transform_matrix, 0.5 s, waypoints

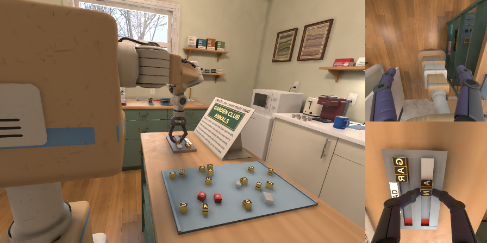R 444 -479 40, -1 0 -100, 1 100 0, 18, tips 0 -18 145, 0 17 146. L 400 89 281, 0 0 -100, 0 -100 0, 126, tips 0 75 146, 0 -74 147. Base. Camera -433 -235 416, 92 -28 -27, -28 -96 6
right matrix: -1.000 0.010 -0.008 0.444 0.010 1.000 0.004 -0.479 0.008 0.004 -1.000 0.040; gripper: 0.018; thumb: 0.000 -0.018 0.145; index: 0.000 0.017 0.146
left matrix: 1.000 0.000 -0.002 0.400 0.000 -1.000 0.002 0.089 -0.002 -0.002 -1.000 0.281; gripper: 0.126; thumb: 0.000 0.075 0.146; index: 0.000 -0.074 0.147
base: 0.000 0.000 0.000

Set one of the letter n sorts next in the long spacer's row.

right matrix: -1.000 0.008 -0.006 0.440 0.008 1.000 -0.009 -0.478 0.006 -0.009 -1.000 0.033; gripper: 0.003; thumb: 0.000 -0.005 0.140; index: 0.000 -0.001 0.139
left matrix: 1.000 0.000 -0.001 0.401 0.000 -1.000 0.001 0.089 -0.001 -0.001 -1.000 0.281
base: 0.000 0.000 0.001
